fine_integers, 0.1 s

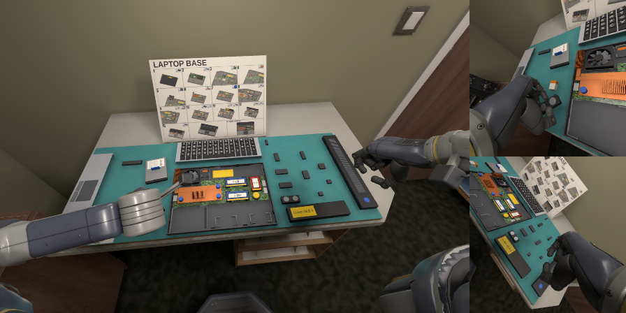R 351 -342 1040, 0 0 -100, 90 43 0, 5, tips 17 32 107, 18 62 108, 6 44 74, -10 40 66, -21 39 60. L 373 195 902, 0 0 -100, -77 -63 0, 8, tips 18 -30 107, 18 -63 108, 7 -44 64, -10 -41 57, -21 -41 52. Base. Camera 110 -7 1429, 65 -6 -76, -9 -100 0
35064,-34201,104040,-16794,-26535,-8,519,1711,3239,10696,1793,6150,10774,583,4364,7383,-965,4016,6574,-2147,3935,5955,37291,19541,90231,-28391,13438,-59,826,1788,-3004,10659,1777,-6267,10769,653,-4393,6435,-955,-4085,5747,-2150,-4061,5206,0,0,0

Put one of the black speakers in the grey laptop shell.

35071,-34201,103993,-16903,-26454,-6,483,1704,3246,10695,1784,6098,10786,569,4383,7414,-973,4027,6540,-2109,3946,5901,36695,15279,91886,-27323,15508,-46,0,1775,-3644,10313,1921,-5450,10390,652,-4496,6270,-1057,-4172,5670,-2119,-4067,5190,4,-6,1
